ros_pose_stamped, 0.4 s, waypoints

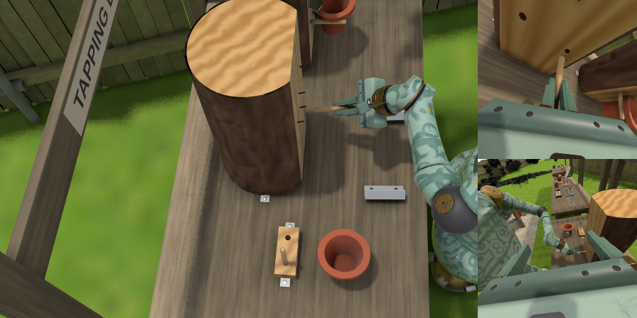R 464 -96 532, -17 91 -37, 98 20 5, 110. L 516 114 151, 79 -9 -61, 23 -88 42, 11. Base. Camera 370 871 1384, 25 -41 -88, -95 -27 -14
right_pose: {position: {x: 0.4642, y: -0.0962, z: 0.5323}, orientation: {x: -0.512, y: -0.651, z: -0.368, w: 0.422}}
right_gripper: {position: 0.1100}
left_pose: {position: {x: 0.5158, y: 0.1139, z: 0.1509}, orientation: {x: 0.874, y: 0.200, z: 0.419, w: 0.146}}
left_gripper: {position: 0.0105}
base: {forward: 0.0000, left: 0.0000, turn_left: 0.000}

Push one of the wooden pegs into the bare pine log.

right_pose: {position: {x: 0.4641, y: -0.0958, z: 0.5324}, orientation: {x: -0.512, y: -0.651, z: -0.368, w: 0.422}}
left_pose: {position: {x: 0.5211, y: 0.1083, z: 0.1510}, orientation: {x: 0.882, y: 0.142, z: 0.430, w: 0.127}}
left_gripper: {position: 0.0000}
